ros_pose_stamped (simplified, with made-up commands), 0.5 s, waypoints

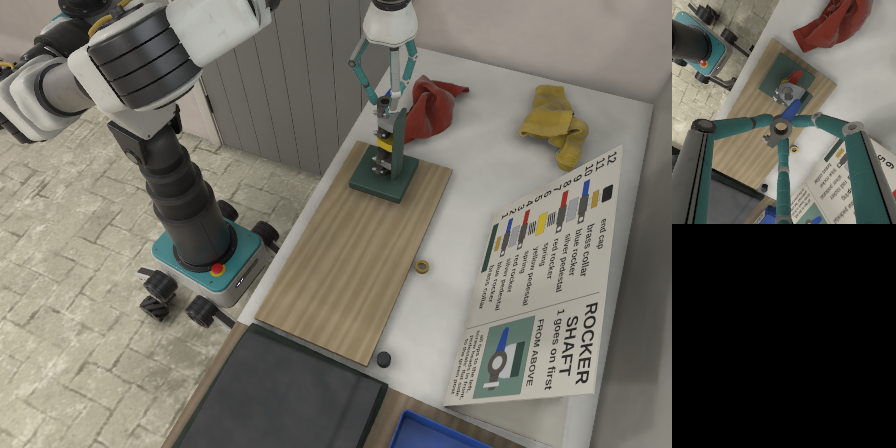R 517 172 271, 0 0 -100, 98 18 0, 24, tips 0 -22 199, 14 8 199, -15 8 199. Camera 843 -463 937, -33 45 -83, 85 53 -5
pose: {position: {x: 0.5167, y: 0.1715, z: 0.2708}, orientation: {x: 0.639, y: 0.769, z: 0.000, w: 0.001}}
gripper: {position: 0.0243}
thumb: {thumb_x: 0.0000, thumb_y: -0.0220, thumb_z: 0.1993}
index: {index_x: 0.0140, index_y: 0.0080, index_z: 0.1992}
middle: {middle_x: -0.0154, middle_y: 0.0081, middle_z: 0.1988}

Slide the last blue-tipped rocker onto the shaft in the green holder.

pose: {position: {x: 0.4986, y: 0.2042, z: 0.2731}, orientation: {x: 0.664, y: 0.748, z: 0.000, w: 0.000}}
gripper: {position: 0.0094}
thumb: {thumb_x: 0.0000, thumb_y: -0.0101, thumb_z: 0.1961}
index: {index_x: 0.0061, index_y: -0.0006, index_z: 0.1960}
middle: {middle_x: -0.0062, middle_y: -0.0023, middle_z: 0.1948}
